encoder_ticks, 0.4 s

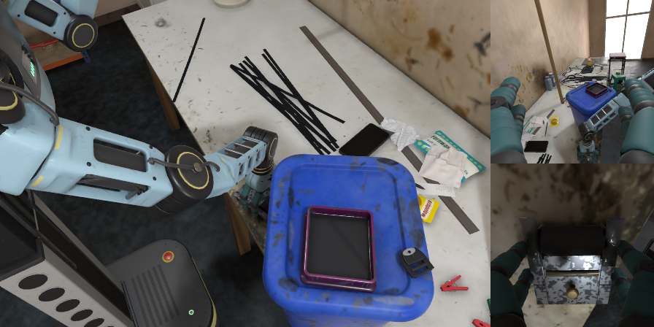R joints 38 10 -70 44 -134 60 19, 463 -118 31, 0 0 -100, -95 -31 0, 93, tips 19 -55 132, 19 55 132, -19 55 132, -19 -55 132. L joints 22 19 18 131 -82 86 -119, 409 138 656, 31 -95 -7, -95 -31 -12, 112, tips 19 66 131, 19 -66 131, -19 -66 131, -19 66 131. Torso joints 863. Camera 227 -619 886, 22 58 -79, 88 -46 -8
2481,2156,1252,2544,526,2728,2260,93,19,-55,132,19,55,132,-19,55,132,-19,-55,132,2297,2270,2248,3544,1110,3027,692,112,19,66,131,19,-66,131,-19,-66,131,-19,66,131,863

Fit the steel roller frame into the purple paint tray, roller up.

2464,2256,1245,2758,485,2774,2358,78,19,-23,132,19,5,128,-19,5,128,-19,-5,128,2297,2270,2249,3546,1110,3027,693,112,19,66,131,19,-66,131,-19,-66,131,-19,66,131,863
